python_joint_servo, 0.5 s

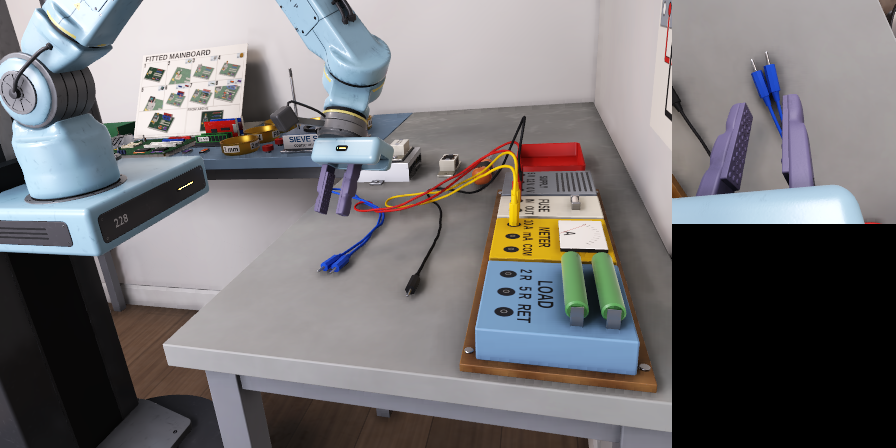R joints -4 48 -1 102 -58 59 -50, 554 -70 75, -14 -54 -83, -95 31 -4, 25. Torso joints 540. Base. Camera 814 -680 296, -35 87 -35, 94 33 -12
arm.servo_j([-0.072, 0.835, -0.010, 1.781, -1.017, 1.031, -0.865])
arm.gripper.move(0.025)
torso.move(0.540)
base.move(0.000, 0.000, 0.000)

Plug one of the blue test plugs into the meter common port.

arm.servo_j([-0.124, 0.895, -0.060, 1.763, -1.083, 1.084, -0.875])
